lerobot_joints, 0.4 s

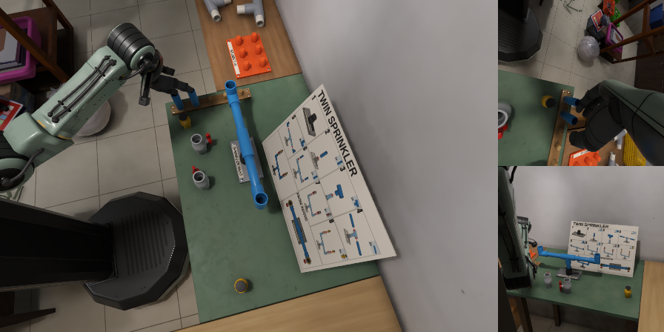R joints -27 9 94 19 -87 -122, 520 274 154, 59 5 -80, -65 62 -44, 43, tips 19 25 149, 30 87 150, 8 87 150, -13 49 80. Torso joints 840. Base. Camera 595 -270 821, 8 34 -94, 96 -28 -2
{"j1.pos": -27.1, "j2.pos": 8.9, "j3.pos": 94.5, "j4.pos": 19.3, "j5.pos": -87.3, "j6.pos": -121.5, "grip.pos": 37, "thumb_x.pos": 19.1, "thumb_y.pos": 25.2, "thumb_z.pos": 148.8, "index_x.pos": 30.4, "index_y.pos": 86.8, "index_z.pos": 150.2, "middle_x.pos": 8.0, "middle_y.pos": 87.4, "middle_z.pos": 150.3, "ring_x.pos": -13.5, "ring_y.pos": 48.7, "ring_z.pos": 79.7, "t1.pos": 839.8, "forward.pos": 0.0, "left.pos": 0.0, "turn_left.pos": 0.0}

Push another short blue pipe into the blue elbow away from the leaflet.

{"j1.pos": -23.9, "j2.pos": 10.4, "j3.pos": 88.4, "j4.pos": 31.4, "j5.pos": -88.4, "j6.pos": -114.0, "grip.pos": 37, "thumb_x.pos": 19.2, "thumb_y.pos": 25.0, "thumb_z.pos": 148.8, "index_x.pos": 30.4, "index_y.pos": 86.9, "index_z.pos": 150.2, "middle_x.pos": 8.0, "middle_y.pos": 87.6, "middle_z.pos": 150.3, "ring_x.pos": -13.5, "ring_y.pos": 48.8, "ring_z.pos": 79.9, "t1.pos": 839.8, "forward.pos": 0.0, "left.pos": 0.0, "turn_left.pos": 0.0}
